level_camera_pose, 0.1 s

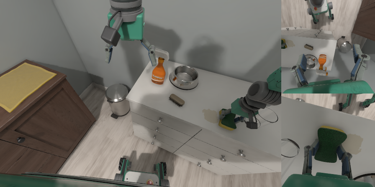R 437 535 243, 0 100 0, -91 0 42, 46. L -29 219 283, 0 100 0, -100 0 10, 116. Base. Head 6 53. Camera 555, 0 80 60, 100 0 0
R609634311500600500409500542046 L493555321500600500400500510116 B500500500 E500500

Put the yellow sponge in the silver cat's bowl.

R610634311500600500409500542043 E500499
